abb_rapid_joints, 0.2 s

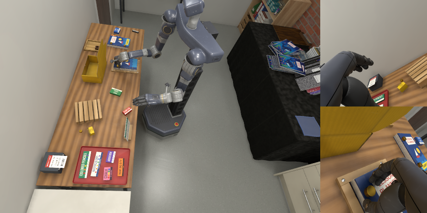R joints 33 17 -42 83 -26 -92 84, 465 -318 53, -1 0 -100, 22 -98 0, 35, tips 15 25 124, 22 74 125, 6 76 125, -10 40 66, -22 40 58. L joints 29 9 17 127 54 -85 -39, 439 299 329, 56 -14 -82, -79 20 -57, 96, tips 15 12 123, 21 -106 124, 4 -106 125, -13 -107 122, -28 -104 102. Torso joints 666. Base. Camera 673 878 1322, -29 -45 -85, -93 34 14
T_ROB_R: MoveAbsJ [32.6,16.6,-41.6,82.5,-26.0,-91.9,83.5], vmax, fine, tool0;
T_ROB_R: g_MoveTo 35.3;
T_ROB_R: Set_thumb [15.2,25.1,124.2];
T_ROB_R: Set_index [22.0,74.3,125.5];
T_ROB_R: Set_middle [5.7,76.5,125.3];
T_ROB_R: Set_ring [-9.7,40.3,65.9];
T_ROB_R: Set_little [-22.0,39.8,58.0];
T_ROB_L: MoveAbsJ [29.0,8.6,16.7,127.2,54.0,-84.7,-38.6], vmax, fine, tool0;
T_ROB_L: g_MoveTo 96.0;
T_ROB_L: Set_thumb [15.0,12.0,123.1];
T_ROB_L: Set_index [21.1,-105.7,124.2];
T_ROB_L: Set_middle [4.0,-106.2,125.3];
T_ROB_L: Set_ring [-12.5,-106.9,121.5];
T_ROB_L: Set_little [-28.1,-104.4,102.2];
Set_torso [665.9];
Set_base [0.0,0.0,0.0];

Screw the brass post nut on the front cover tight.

T_ROB_R: MoveAbsJ [41.8,8.6,-42.0,89.7,-24.7,-75.7,57.9], vmax, fine, tool0;
T_ROB_R: g_MoveTo 34.5;
T_ROB_R: Set_thumb [15.4,25.2,124.4];
T_ROB_R: Set_index [22.7,73.7,126.0];
T_ROB_R: Set_middle [5.7,74.5,125.7];
T_ROB_R: Set_ring [-9.8,40.2,65.7];
T_ROB_R: Set_little [-21.9,39.9,58.1];
T_ROB_L: MoveAbsJ [28.9,8.8,16.6,127.1,53.8,-84.6,-38.6], vmax, fine, tool0;
Set_base [0.2,0.0,0.0];
